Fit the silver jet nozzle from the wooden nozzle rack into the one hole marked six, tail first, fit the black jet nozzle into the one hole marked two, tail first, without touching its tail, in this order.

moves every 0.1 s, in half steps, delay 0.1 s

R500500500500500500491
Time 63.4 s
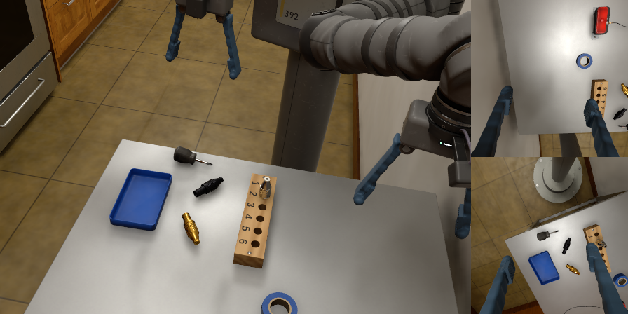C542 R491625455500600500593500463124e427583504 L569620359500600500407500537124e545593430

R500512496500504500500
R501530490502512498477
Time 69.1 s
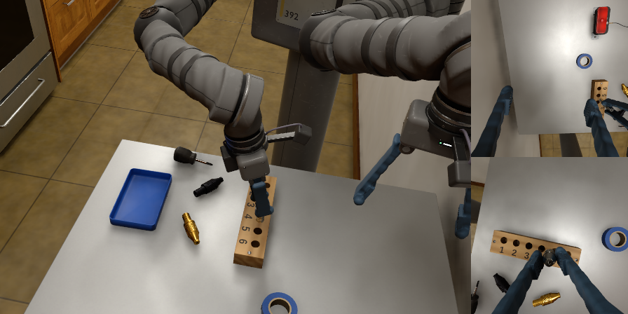C542 R523663396526596506520501402022e469613466 L569620359500600500407500537124e545593430

R492520461
R496520480
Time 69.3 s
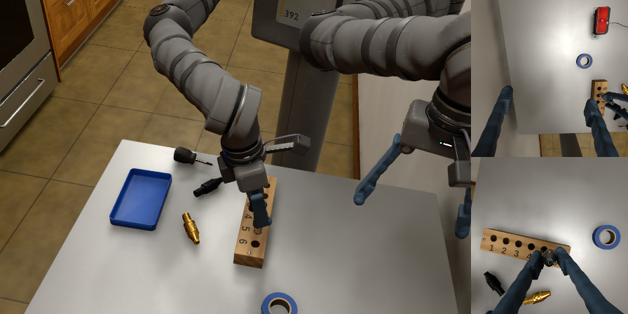C542 R522663391526597506520501402022e474611463 L569620359500600500407500537124e545593430

R499512492498500500500
hold
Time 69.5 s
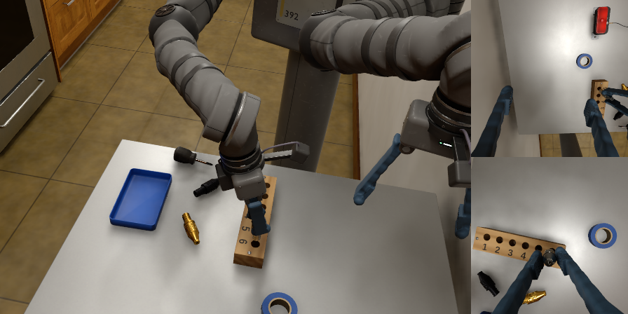C542 R522665388525597505520500402022e476611463 L569620359500600500407500537124e545593430

hold
hold
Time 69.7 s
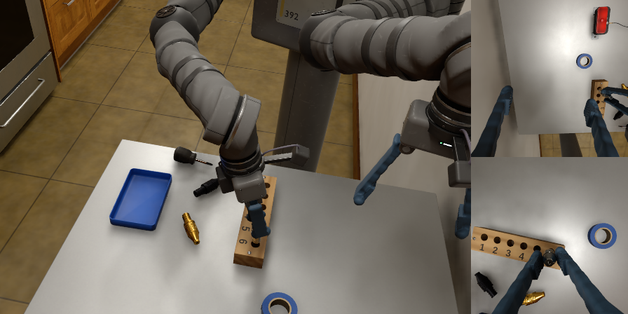C542 R522666388525597505520500402022e476611463 L569620359500600500407500537124e545593430

hold
R500502500
R500506498
R500510498
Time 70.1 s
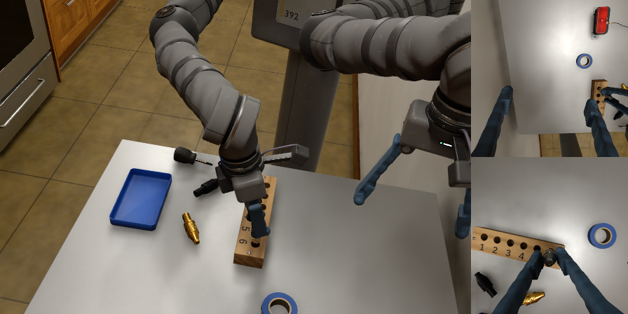C542 R522666388525597505520500402022e476611463 L569620359500600500407500537124e545593430

R500514498
R500514500
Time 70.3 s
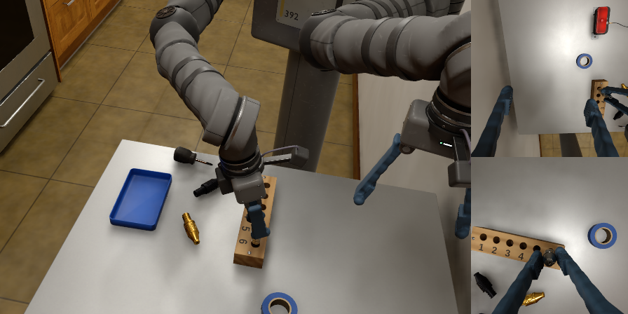C542 R522666388525597505520500402022e476612463 L569620359500600500407500537124e545593430

R500514500
R500514500
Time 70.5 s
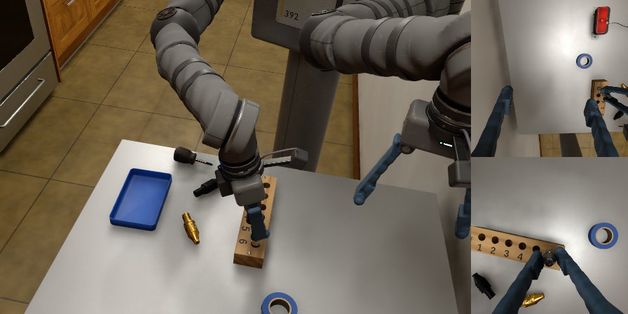C542 R522668388525597505520500402022e477612463 L569620359500600500407500537124e545593430

R500514500
R500514500
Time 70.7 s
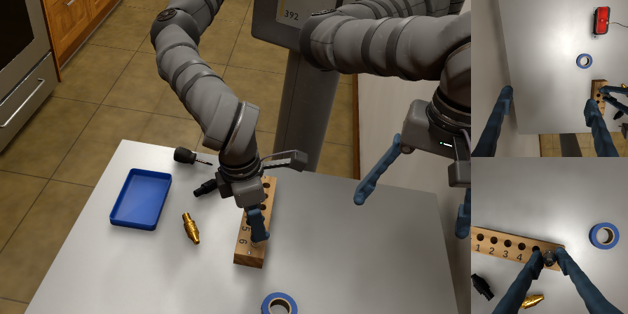C542 R522669388525597505520500402022e477613463 L569620359500600500407500537124e545593430

R500514500
R500514500
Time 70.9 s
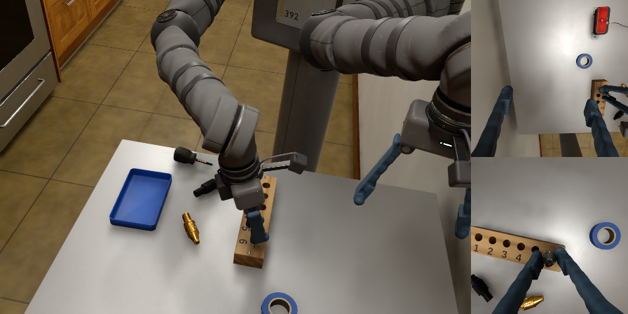C542 R522670388525597505520500402022e477614463 L569620359500600500407500537124e545593430

R500514500
R500514500
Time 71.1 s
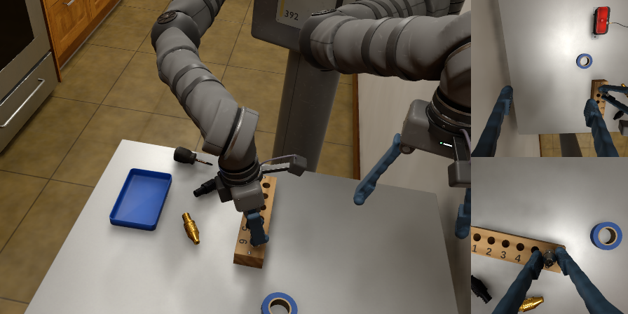C542 R522671388525597505520500402022e477614463 L569620359500600500407500537124e545593430

R500514500
R500512500
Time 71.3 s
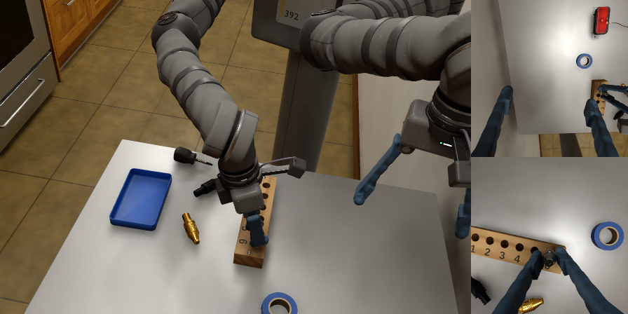C542 R522673388525597505520500402022e477615463 L569620359500600500407500537124e545593430

R500512500
R500510500
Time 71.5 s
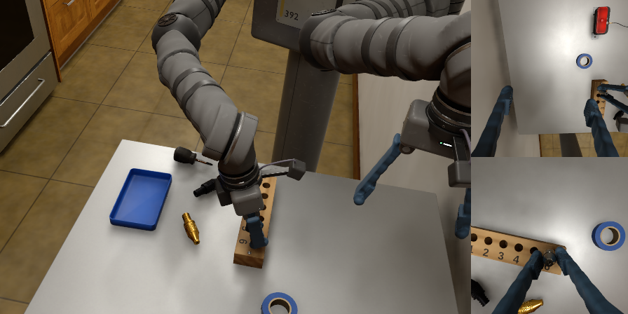C542 R522674388525597505520500402022e477615463 L569620359500600500407500537124e545593430

hold
hold
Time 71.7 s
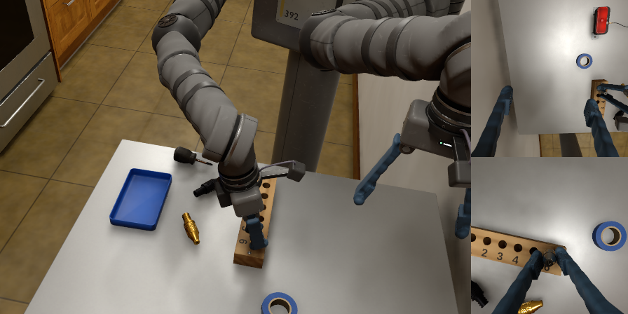C542 R522674388525597505520500402022e477616463 L569620359500600500407500537124e545593430

R500502500500500500534
hold
R500500498
hold
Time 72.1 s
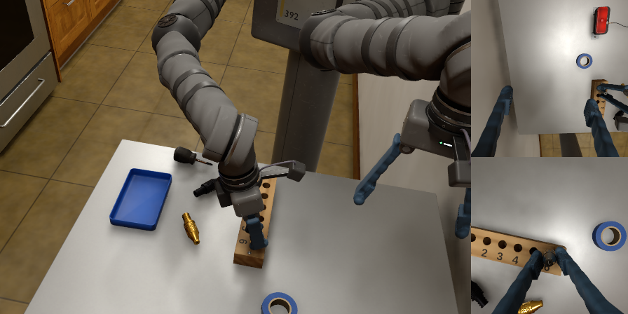C542 R522674388525597505520499402022e477616463 L569620359500600500407500537124e545593430

hold
hold
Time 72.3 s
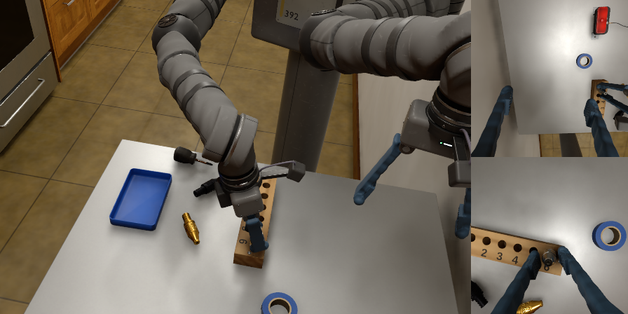C542 R522674388525597505520499402043e477616463 L569620359500600500407500537124e545593430

hold
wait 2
R496478502498496504500
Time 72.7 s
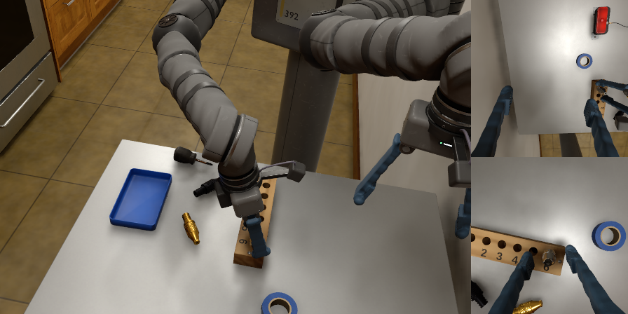C542 R522674388525597505520499402057e477616463 L569620359500600500407500537124e545593430

R491454507497490508500e488476499
R482428522493484515500
